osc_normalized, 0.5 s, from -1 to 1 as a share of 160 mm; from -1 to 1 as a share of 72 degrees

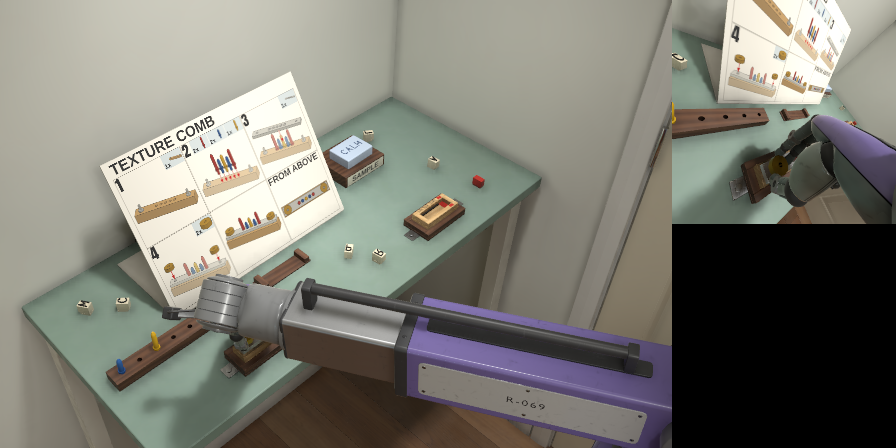R 695 92 62, -1 0 -100, 45 -89 -1, 21, tips 14 28 122, 24 65 123, 6 64 123, -8 28 65, -17 31 56. Base. Camera 115 638 1030, 43 -60 -68, -81 -59 0

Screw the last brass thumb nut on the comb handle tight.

[-0.001, 0.003, -0.002, 0.004, 0.001, 0.696, 0.42, -0.007, -0.044, 0.007, 0.003, 0.036, 0.003, -0.001, 0.037, 0.008, 0.000, 0.000, 0.000, 0.000, 0.000, 0.000, 0.000, 0.000, 0.000]
